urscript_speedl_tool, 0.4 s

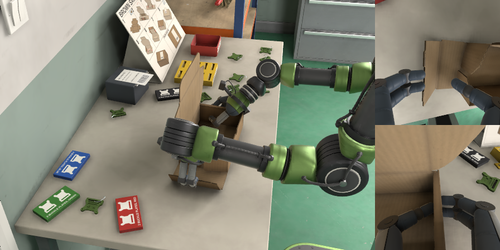R 64 848 1177, -71 66 25, 27 -7 96, 6, tips 0 -12 129, 12 12 130, -12 10 130. L 9 808 875, 6 98 19, 27 -20 94, 44, tips 0 32 129, 12 -28 129, -12 -28 129. Base. Camera 868, -1 60 80, 100 1 0

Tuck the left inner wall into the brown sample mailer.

speedl(in_tool([0.000, 0.000, 0.000, 0.00, 0.00, 0.00]), a=5) # right
rq_move(255) # right
set_thumb([0.000, 0.000, 0.000]) # right
set_index([0.000, 0.000, 0.000]) # right
set_middle([0.000, 0.000, 0.000]) # right
speedl(in_tool([0.000, -0.099, 0.045, -0.33, 0.01, 0.02]), a=5) # left
rq_move(166) # left
set_thumb([0.000, 0.000, 0.000]) # left
set_index([0.000, -0.012, 0.002]) # left
set_middle([0.000, -0.011, 0.002]) # left
set_base([0.000, 0.000, 0.000])
